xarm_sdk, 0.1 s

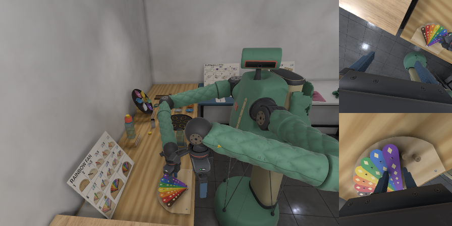R 632 275 47, 0 1 -100, -64 -76 0, 38. L 556 616 382, 0 0 -100, 0 -100 0, 110. Base. Camera 668 1115 934, -5 -88 -47, -99 9 -7
right.set_servo_cartesian([632.0, 274.8, 47.2, -179.8, 0.2, -40.2])
right.set_gripper_position(293)
left.set_servo_cartesian([556.1, 615.7, 381.7, 180.0, 0.1, 0.0])
left.set_gripper_position(850)
base.move(0.0, 0.0, 0.0)

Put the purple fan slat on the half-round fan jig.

right.set_servo_cartesian([632.2, 274.7, 53.4, -179.9, 0.3, -40.1])
left.set_servo_cartesian([556.2, 615.7, 381.8, 180.0, 0.0, 0.0])
base.move(0.0, 0.1, 0.0)
